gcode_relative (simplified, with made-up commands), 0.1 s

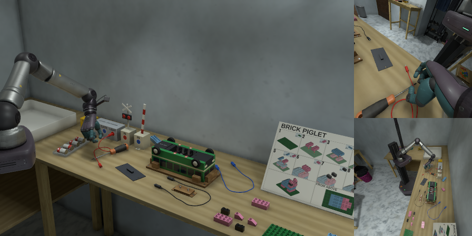R 462 226 86, 30 -22 -93, -62 -79 -1, 14, tips 17 26 107, 17 68 107, 7 44 74, -10 40 66, -21 39 60. Base. Camera 80 -1593 943, 37 85 -37, 92 -40 0

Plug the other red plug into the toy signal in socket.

G91 G1 X-5.6 Y-12.4 Z-3.1 A-0.4 B0.1 C-5.4 S14.6
